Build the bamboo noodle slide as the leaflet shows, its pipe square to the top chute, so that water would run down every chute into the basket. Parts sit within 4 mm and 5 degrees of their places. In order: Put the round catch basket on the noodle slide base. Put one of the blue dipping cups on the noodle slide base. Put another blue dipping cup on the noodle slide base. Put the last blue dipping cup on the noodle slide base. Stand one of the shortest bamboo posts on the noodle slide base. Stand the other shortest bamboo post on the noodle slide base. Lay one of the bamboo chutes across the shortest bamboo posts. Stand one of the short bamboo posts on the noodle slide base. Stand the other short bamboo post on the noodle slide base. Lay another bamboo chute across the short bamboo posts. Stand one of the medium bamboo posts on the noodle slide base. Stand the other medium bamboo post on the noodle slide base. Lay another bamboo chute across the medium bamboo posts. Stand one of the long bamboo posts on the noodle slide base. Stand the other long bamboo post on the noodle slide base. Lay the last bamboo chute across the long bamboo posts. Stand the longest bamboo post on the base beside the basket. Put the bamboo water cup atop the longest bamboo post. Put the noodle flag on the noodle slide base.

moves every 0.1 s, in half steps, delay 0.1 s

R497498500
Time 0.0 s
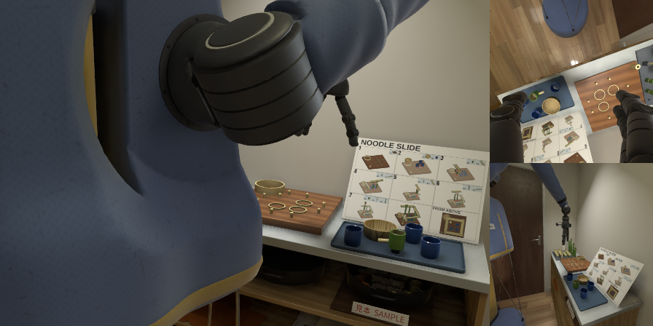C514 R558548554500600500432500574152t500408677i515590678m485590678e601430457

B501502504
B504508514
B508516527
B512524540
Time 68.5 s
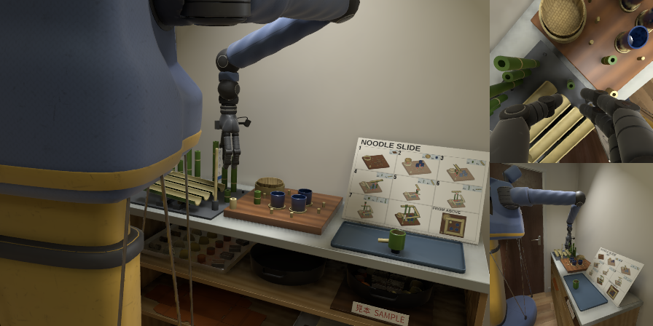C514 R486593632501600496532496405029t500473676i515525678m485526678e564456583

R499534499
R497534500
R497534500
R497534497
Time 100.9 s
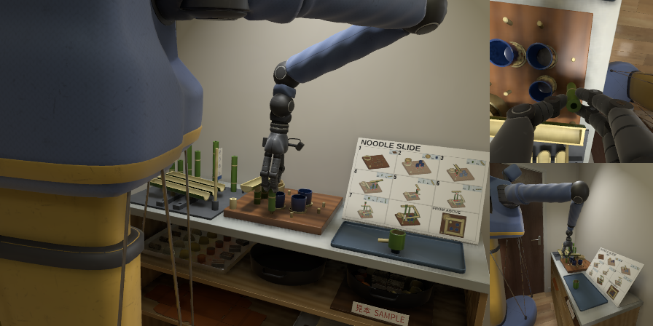C514 R525599591494600497462495407009t500483676i515516677m485514677e607463536

R496516499
R496510499
hold
Rt500516493i500489496m500485494
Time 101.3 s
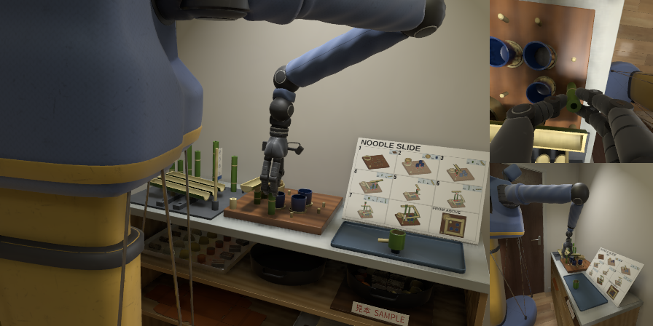C514 R525602591494600497462495407009t500483676i515516677m485514677e606465536

Rt500518492i500487495m500483493
Rt500515493i500490496m500487494
Rt500505498i500497499m500495498
Rt500499500i500501500m500501500
Rt500498500i500502500m500502500
Rt500497500i500503500m500503500
Rt500496500i500504500m500504500
Rt500493500i500507500m500508500
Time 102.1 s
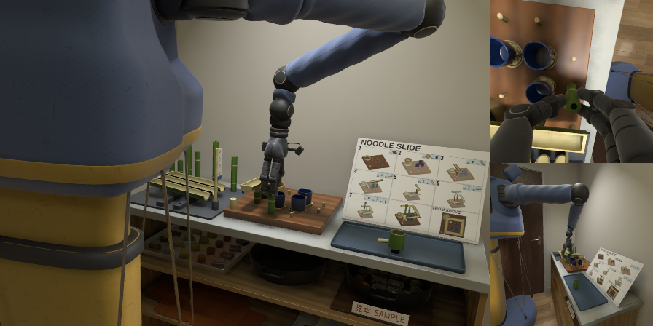C514 R525602591494600497462495407016t500479676i515519677m485518677e606465536

Rt500495501i500505501
Rm500504501
hold
R499494499t500498500i500502500m500501500
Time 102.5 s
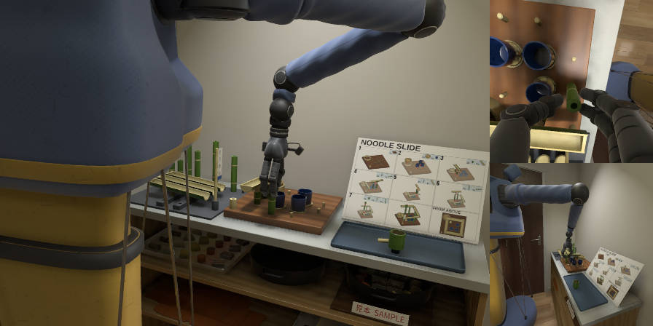C514 R525602591494600497462495407027t500474677i515524678m485524678e606465536

R499480499m500501500
R497460500t500499500i500501500
R494432500
R490412504e504458490
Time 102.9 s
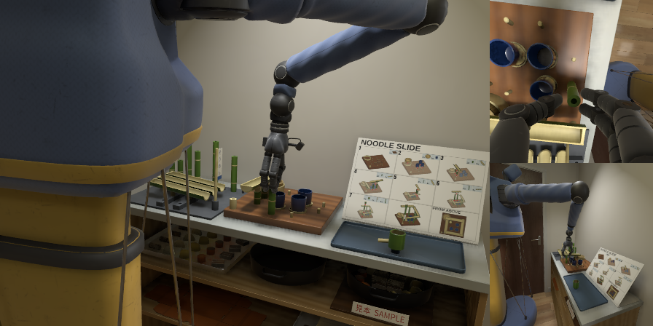C514 R525594591494600497462495408030t500473677i515526678m485525678e607461535

R473410527500498500500e490450516
R454424550499496499500
R437444570499496499500
R428462578499496499500
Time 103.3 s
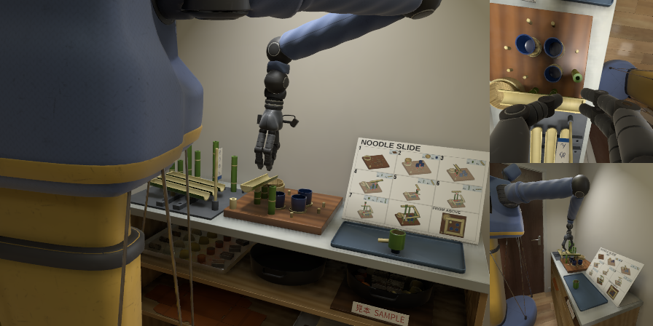C514 R517578601494600497464495407030t500473677i515526678m485525678e601452544

R427470580500496497500e438482585
R427470580501494499500e432482582
R428470578501494499500e434482575
R428472578500496500500
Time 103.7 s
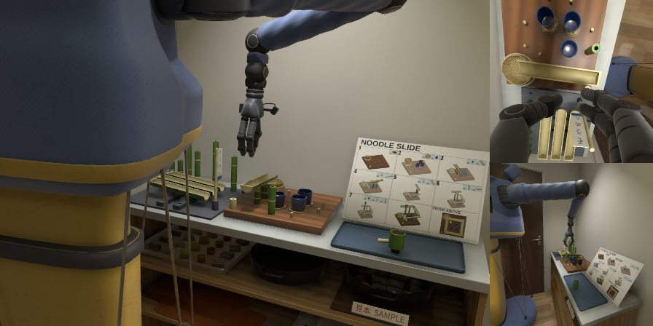C514 R502573618495600496468495406030t500473677i515526678m485525678e587448562

R427472580501496499500
R427474580501494499500
R428474578e422484564
R428474578501496499500e410456563
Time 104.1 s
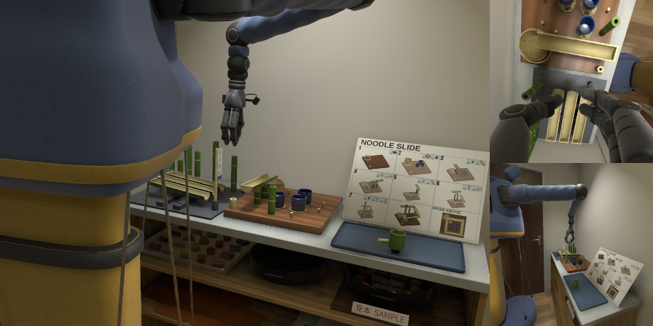C514 R487568636496600496471495405030t500473677i515526678m485525678e571445577

R427472580501496499500e404452560
R427470580501494499500
R427470580
R428472581501496499500
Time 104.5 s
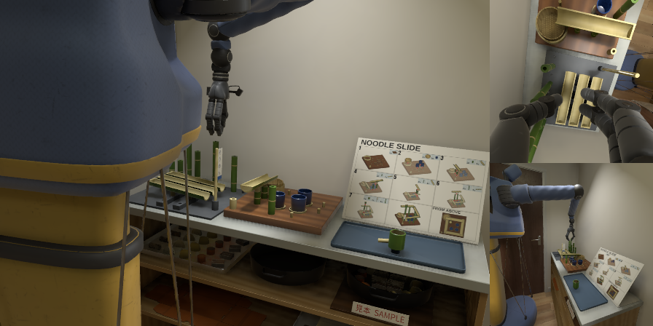C514 R471562653497600495474495404030t500473677i515526678m485525678e550437589

R430474579501496499500
R428474578501494499500
R428474578503494497500e397496539
R427472577e391496536
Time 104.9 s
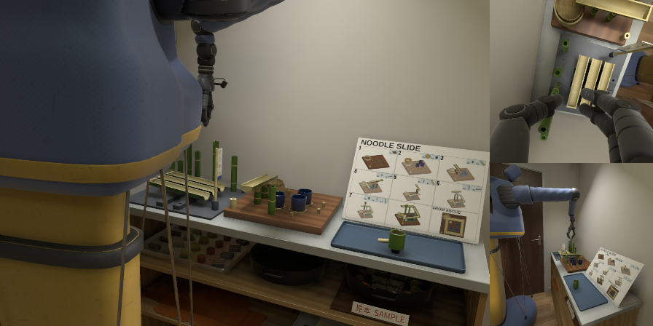C514 R457557671498600495478495403030t500473677i515526678m485525678e529436599

R428472575503496500500e388500533
R437480567501496499500
R458498545
R479514521503498500500
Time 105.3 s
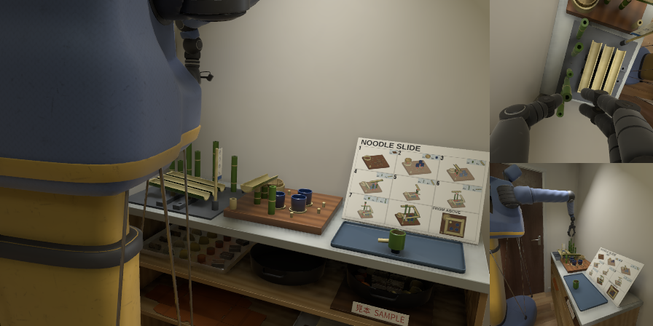C514 R444554685499600495480495402030t500473677i515526678m485525678e508436604

R494518506
R499514499
R500508497
R497504497
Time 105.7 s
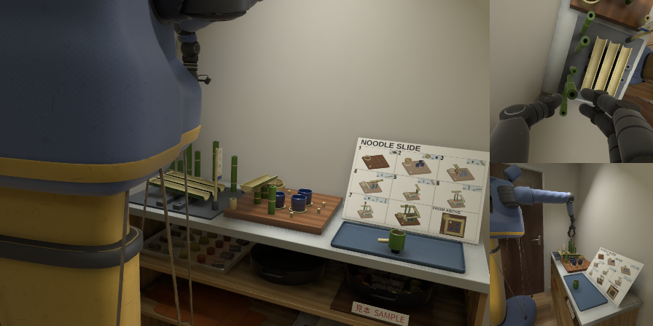C514 R443557686499600496481495402030t500473677i515526678m485525678e507439605

R496502499
hold
hold
hold
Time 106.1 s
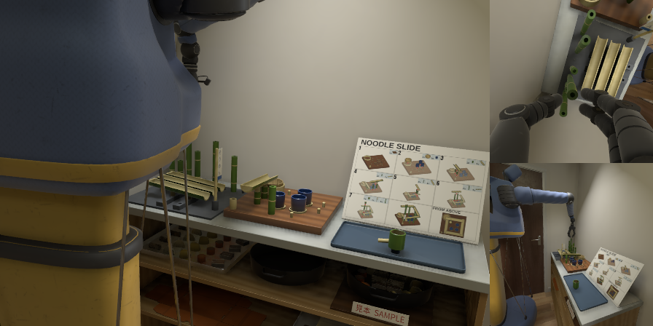C514 R443558686499600496481496402030t500473677i515526678m485525678e507439605

hold
hold
R497514497
R497534497
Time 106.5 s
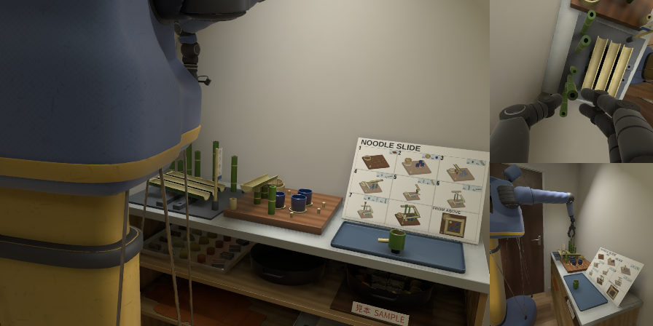C514 R443559686499600496481496402030t500473677i515526678m485525678e507440605

R499550496
R499552499
R497544497
R497528497
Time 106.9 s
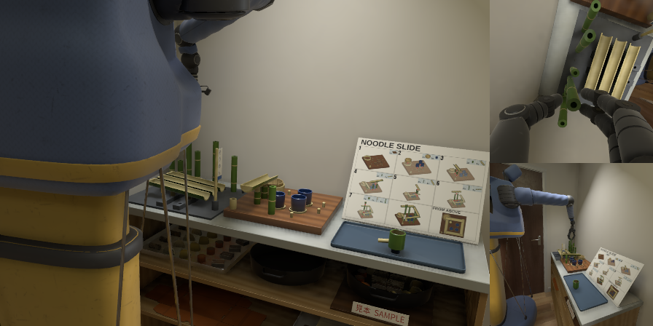C514 R443570686499600495481495402030t500473677i515526678m485525678e506447606

R497512497
hold
hold
Rt500504500i500496500m500496500
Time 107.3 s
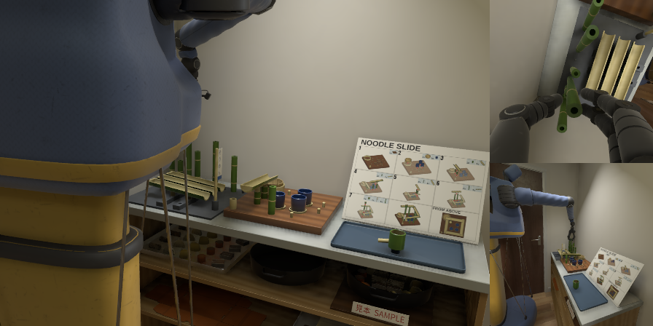C514 R443572686499600496481496402030t500473677i515526678m485525678e507448606

Rt500505500i500495500m500495500
Rt500505500i500495500m500495500
Rt500505500i500495500m500495500
Rt500505500i500495500m500495500
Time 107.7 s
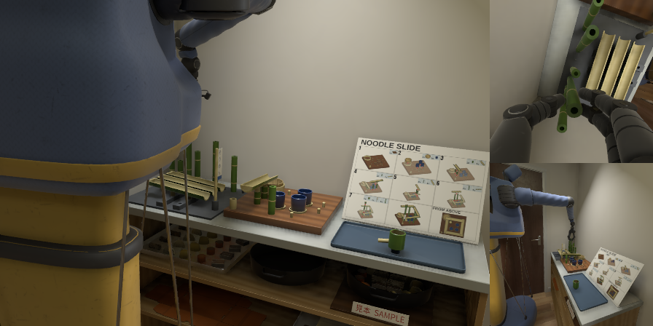C514 R443572686499600496481496402018t500479677i515520678m485520678e507448606

Rt500505499i500496499m500496499
Rt500512495i500490496m500490496
Rt500513494i500490496m500490496
R499496499t500511496
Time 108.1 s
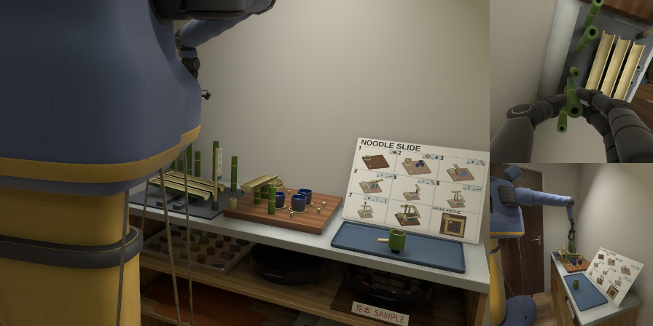C514 R443572686499600496481496402010t500483675i515516677m485517677e507448606

R499490499t500508498i500495499m500493498
R497480497
R497474497t500507497
R497472497t500506497i500495498m500493498
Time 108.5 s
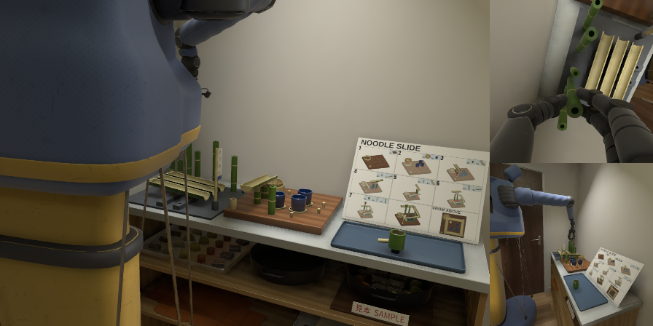C514 R443569686499600496481496402011t500483676i515516678m485517678e507446606

R497474497i500496498m500494498
R497476500t500506498
Ri500496499m500494498
R499494499t500508497i500495499m500493498
